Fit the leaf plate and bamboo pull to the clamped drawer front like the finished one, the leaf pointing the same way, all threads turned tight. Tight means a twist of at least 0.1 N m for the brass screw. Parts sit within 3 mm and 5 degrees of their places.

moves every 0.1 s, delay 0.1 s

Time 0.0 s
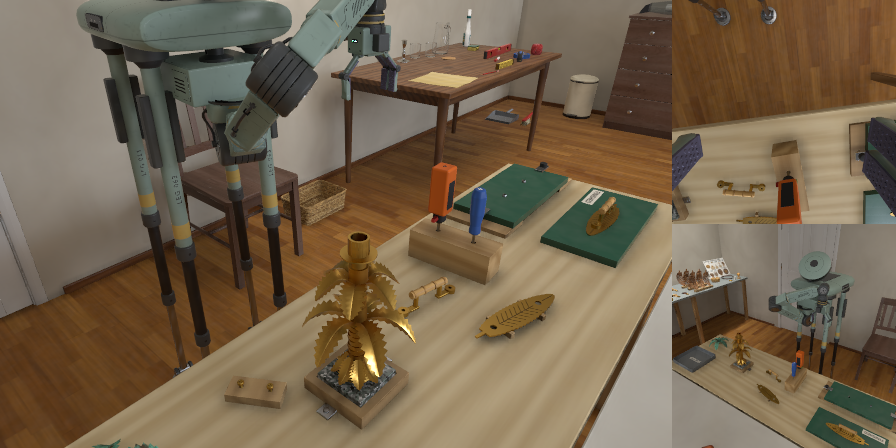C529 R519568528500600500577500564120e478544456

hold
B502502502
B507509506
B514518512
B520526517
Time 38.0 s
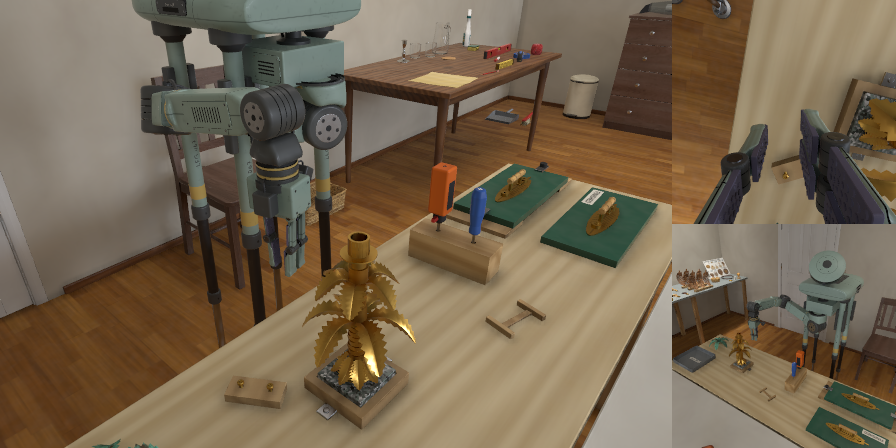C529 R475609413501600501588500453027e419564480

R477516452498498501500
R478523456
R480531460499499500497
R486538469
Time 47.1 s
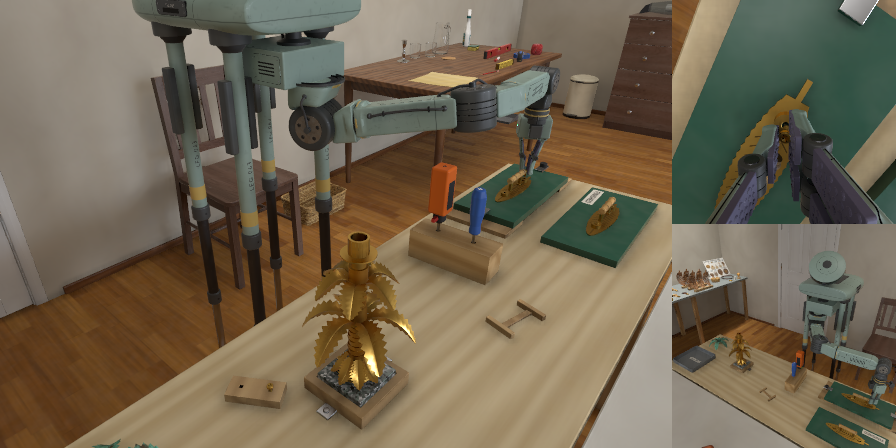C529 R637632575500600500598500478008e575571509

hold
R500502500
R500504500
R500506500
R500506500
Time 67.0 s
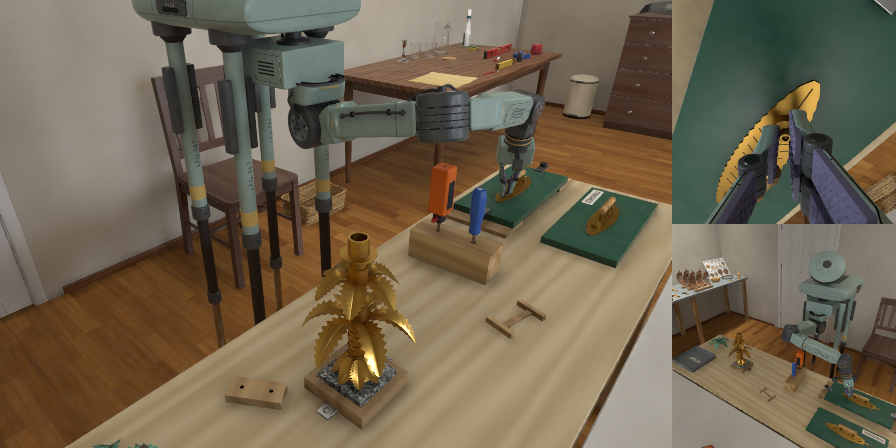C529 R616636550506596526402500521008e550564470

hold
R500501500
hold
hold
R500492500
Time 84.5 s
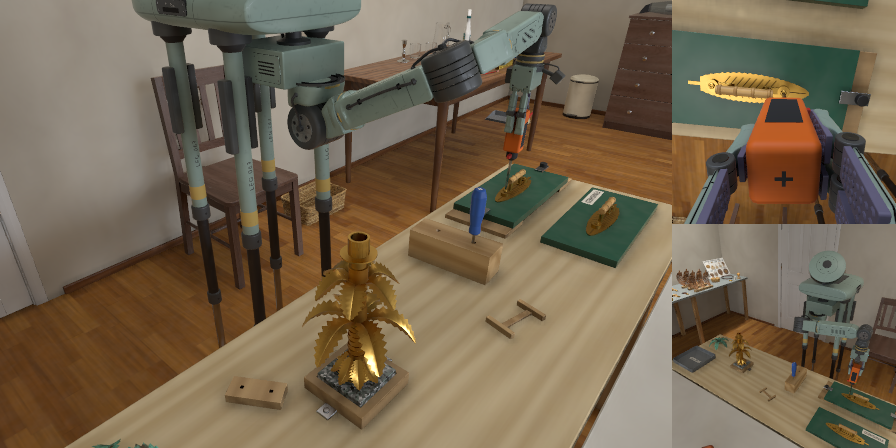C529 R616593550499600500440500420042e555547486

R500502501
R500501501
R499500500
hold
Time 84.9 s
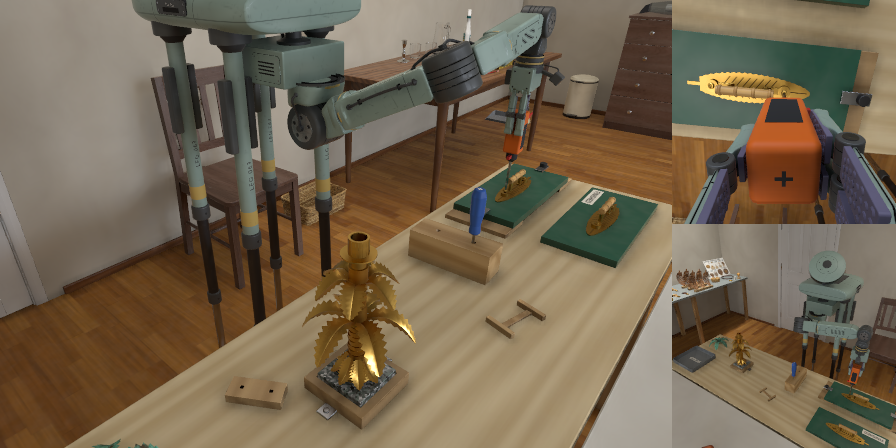C529 R616594551500600500440500420042e555547486

R500500500
hold
hold
R500502500
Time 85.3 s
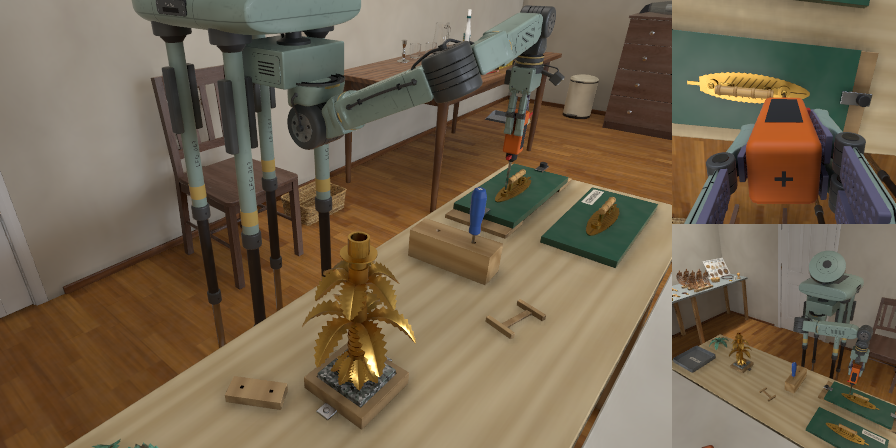C529 R616594551500600500440500420042e555547486

R500504500
hold
R500505500
hold
R500506500
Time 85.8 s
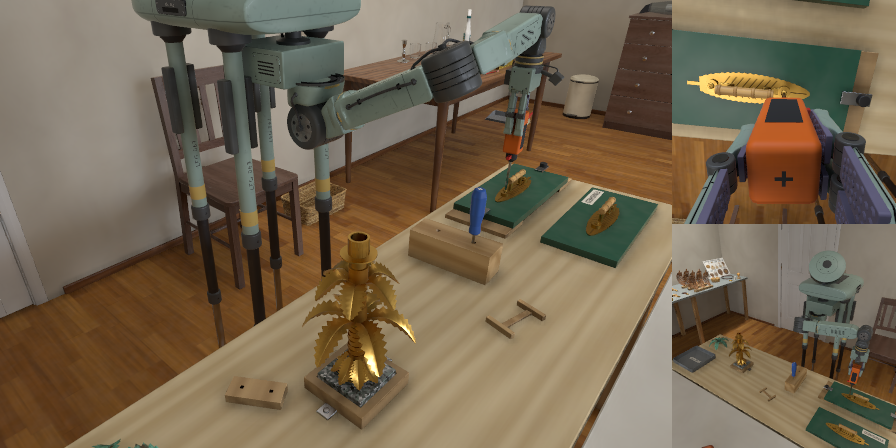C529 R616594551500600500440500420042e555547486

hold
hold
hold
hold
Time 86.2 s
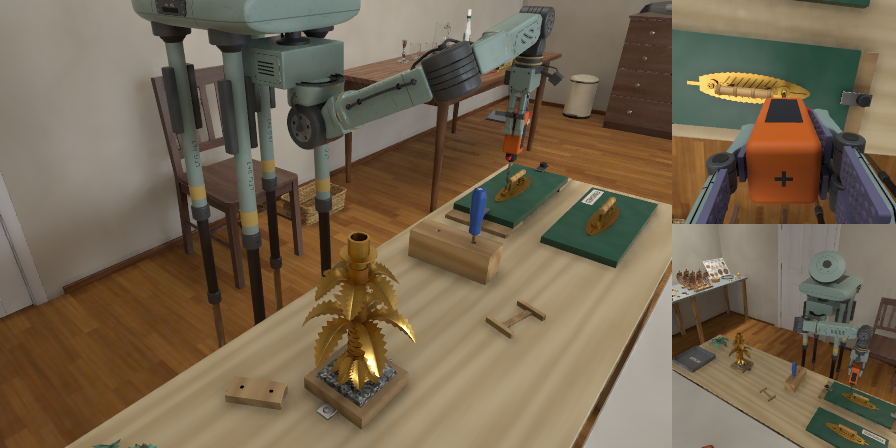C529 R616594551500600500440500420042e555548486

hold
hold
hold
hold
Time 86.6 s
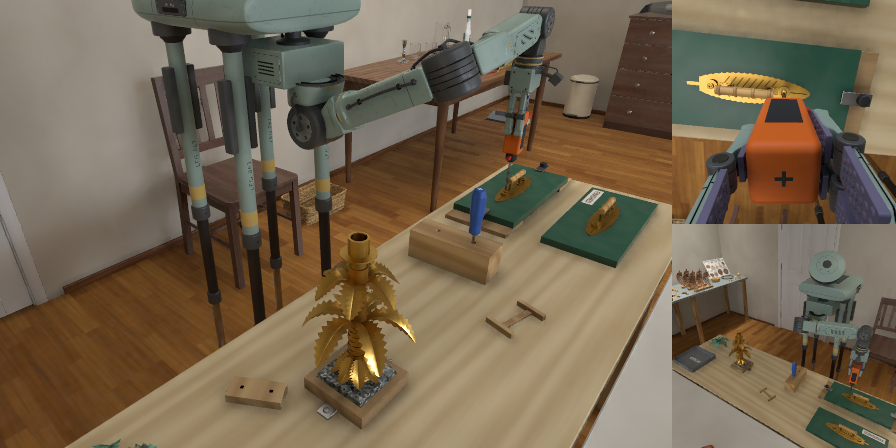C529 R616594551500600500440500420042e556548486

R500505500
hold
R500506500
hold
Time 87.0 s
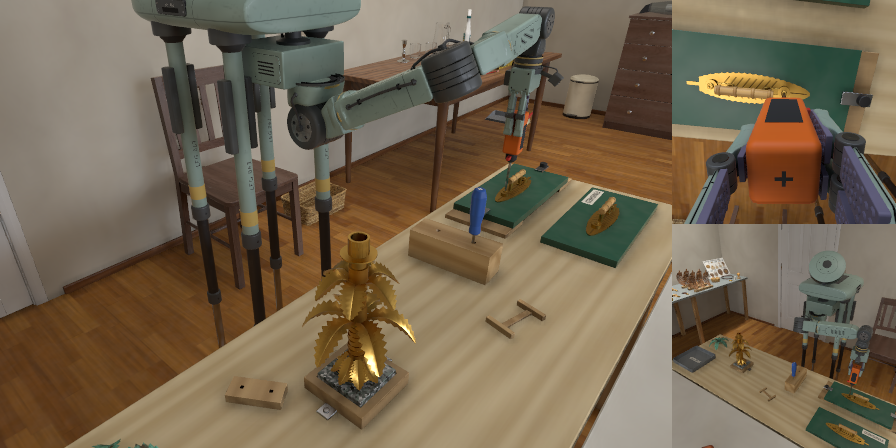C529 R616594551500600499440500420042e556548486

hold
hold
hold
hold
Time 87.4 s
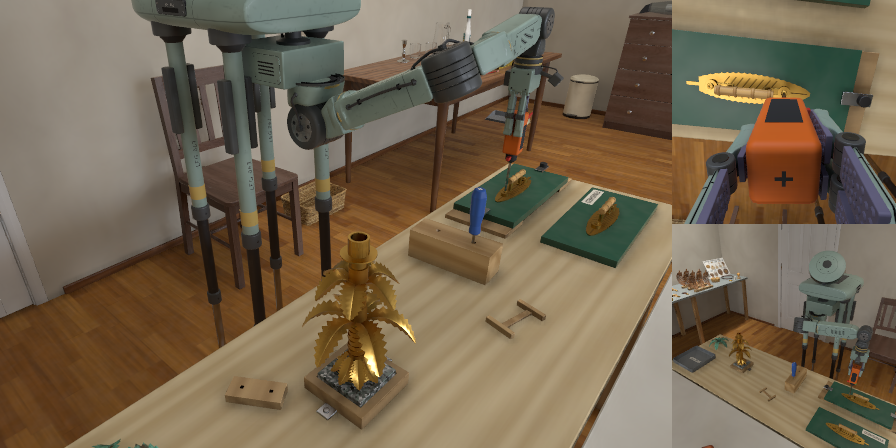C529 R616594551500600499440500420042e556548486

hold
hold
hold
R500506500
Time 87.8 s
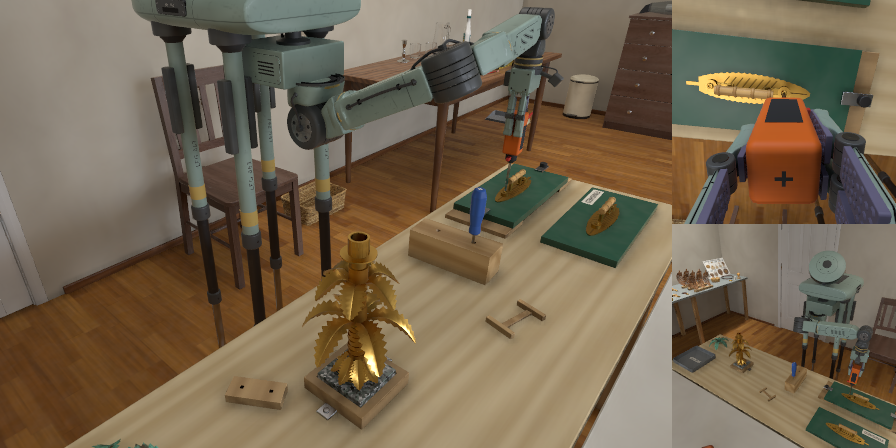C529 R616595551500600500440500420042e556548486

hold
hold
hold
hold
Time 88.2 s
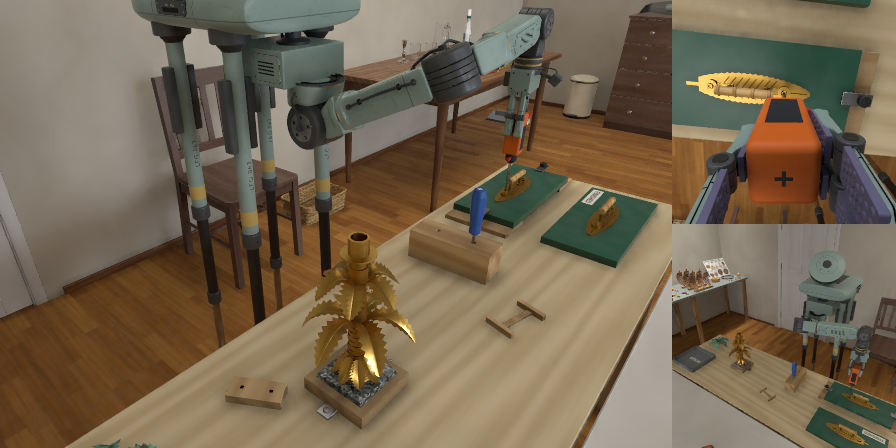C529 R616595551500600499441500420042e556548486

hold
hold
R501505500501501501500
hold
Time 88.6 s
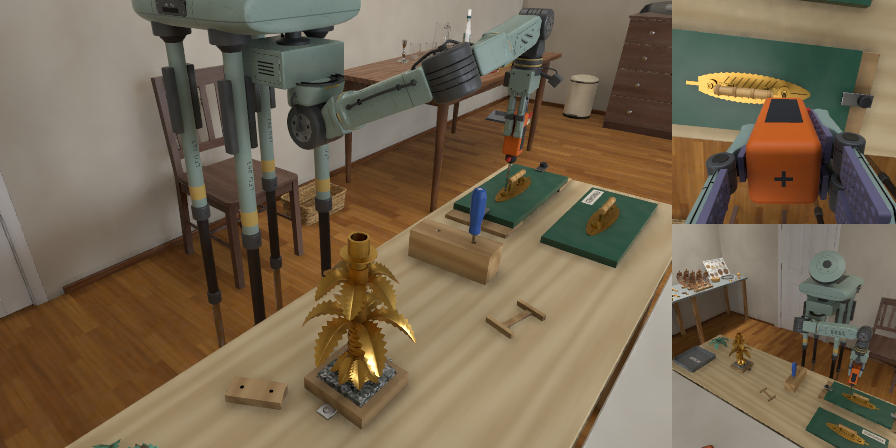C529 R616595551500600500441500419042e556548486

hold
R500506500
hold
R500505500
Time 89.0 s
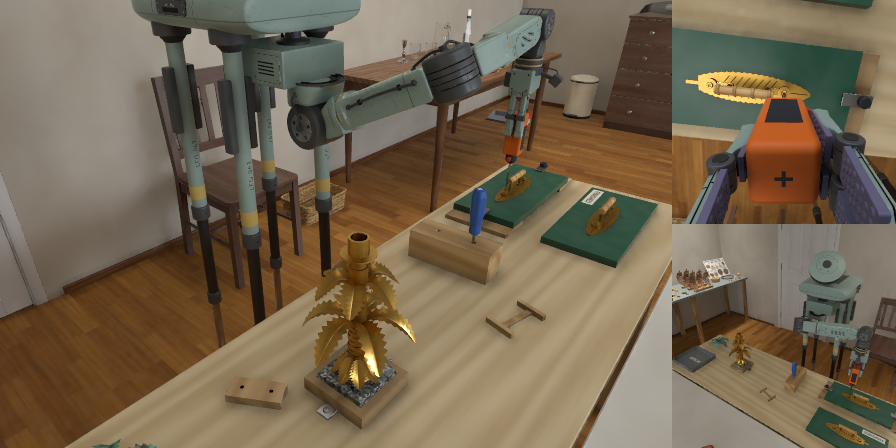C529 R616595551500600500442500419042e556548486

hold
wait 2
R500503500501499501500
R500499500501496501500
R500491500501496501500
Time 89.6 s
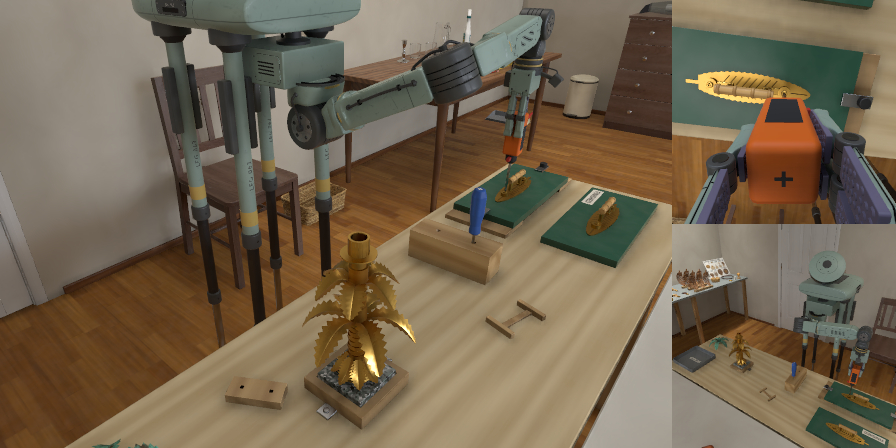C529 R616595551500600500444500417042e556548486

R498482498
R492478492
R484480482500501499500
R475486471500502499500
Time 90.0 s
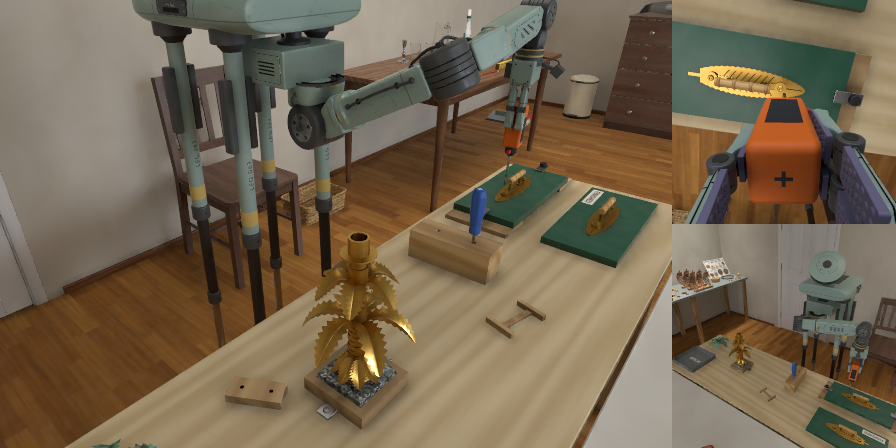C529 R613587547500600500445500417042e552545483

R467491463500502500500
R464494460500502501500
R464495459500502501500
R464496460500502501500e461507468
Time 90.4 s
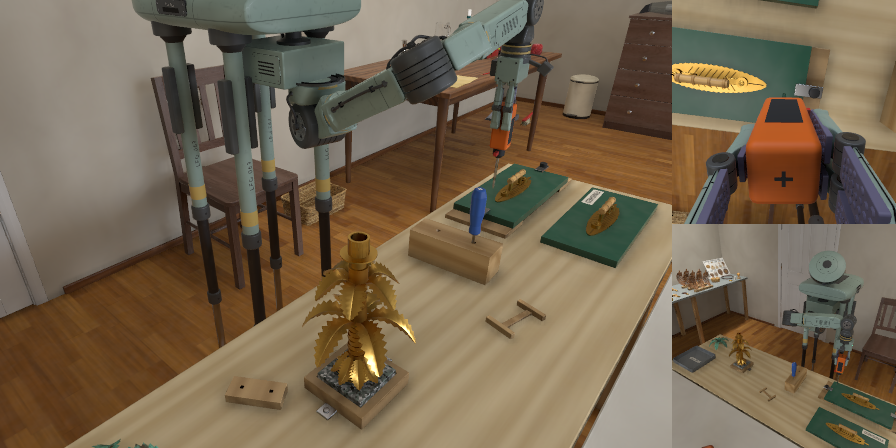C529 R598585531500600501442501418042e535544468

R463496459500502501500
R463495459500502501500
R463495459500502501500
R464496459500502501500
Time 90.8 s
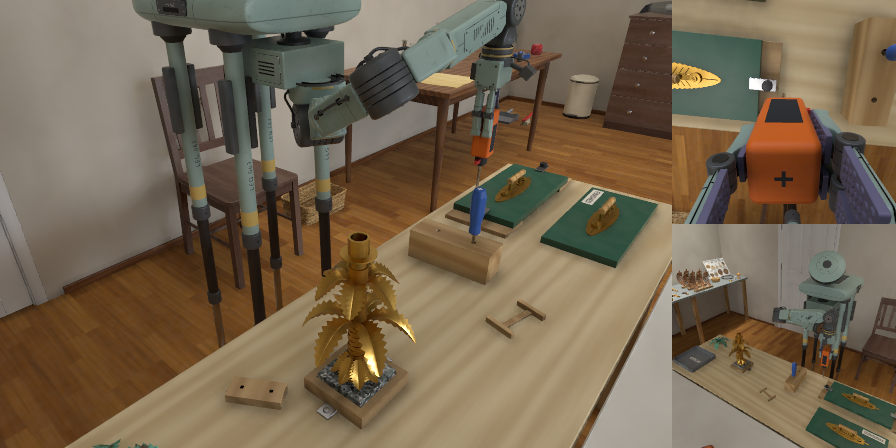C529 R582583513500600501440501420042e516547456

R464497459500502500500
R463498458500502500500
R464500460500502501500e447506491
R467503463500502501500e449505495
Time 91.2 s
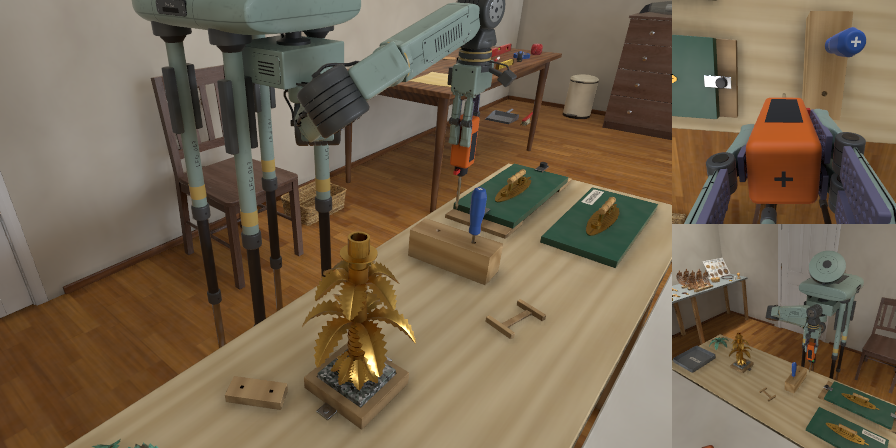C529 R566582495501600502437502422042e493552450

R473505469500502500500e456504499
R483507480e468498503
R492508491e482494504
R497506498500500501500e493496502
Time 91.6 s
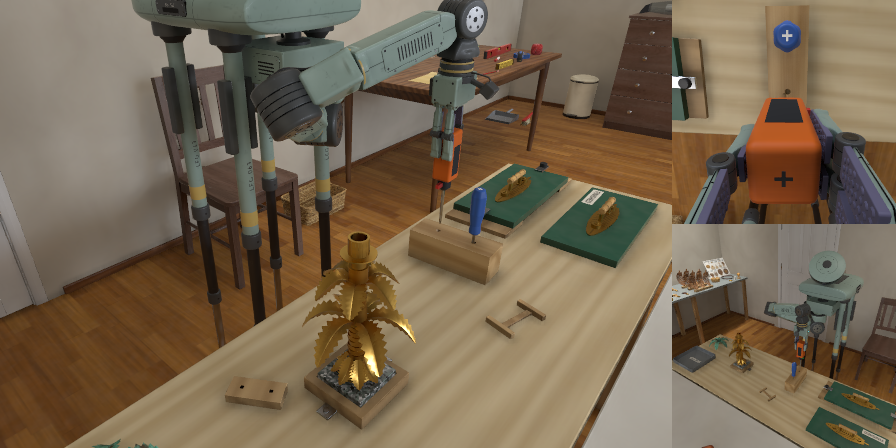C529 R557586486501600502436502423042e479552450

R499503498
hold
R500500499
hold
